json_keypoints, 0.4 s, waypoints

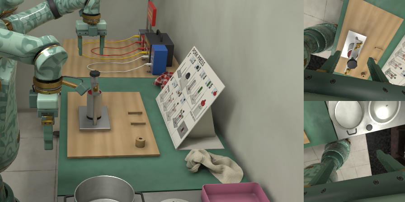R 279 -368 298, 0 0 -100, 0 -100 0, 110. L 411 258 282, 1 0 -100, 99 12 1, 70. Base. Camera 329 -1328 875, 19 88 -45, 98 -17 8
{"right": {"points": [278.8, -368.2, 417.7, 278.5, -302.9, 297.8, 278.7, -432.9, 297.5]}, "left": {"points": [410.0, 258.3, 401.6, 455.7, 263.7, 282.0, 366.3, 252.8, 281.3]}, "base": [0.0, 0.0, 0.000]}

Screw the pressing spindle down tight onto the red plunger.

{"right": {"points": [278.6, -368.3, 417.7, 278.4, -303.2, 297.8, 278.6, -433.2, 297.6]}, "left": {"points": [393.8, 336.9, 402.0, 438.4, 369.4, 282.0, 349.5, 304.1, 282.0]}}
